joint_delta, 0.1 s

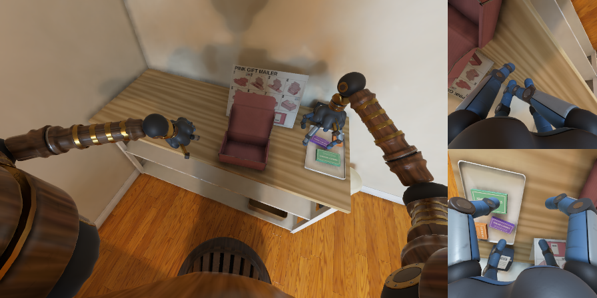R joints 55 59 -73 96 59 -108 -11, 700 -357 953, 0 0 -100, 73 68 0, 129, tips 0 -74 179, 74 0 179, 0 74 179, -74 0 179. L joints 72 77 -111 134 37 -64 60, 616 248 947, 55 -14 -83, -80 19 -56, 0, tips 0 -28 160, 32 -5 189, -1 -36 190, -25 -4 188. Torso joints 375. Base. Head 8 55. Camera 108 11 1608, 57 8 -82, 14 -99 0

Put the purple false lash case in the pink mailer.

R496538475426525554552477t500512500i488500500m500488500r512500500 L500500500500501500500500t500499499i500500500m500502499r492500501 B500500500 E501500
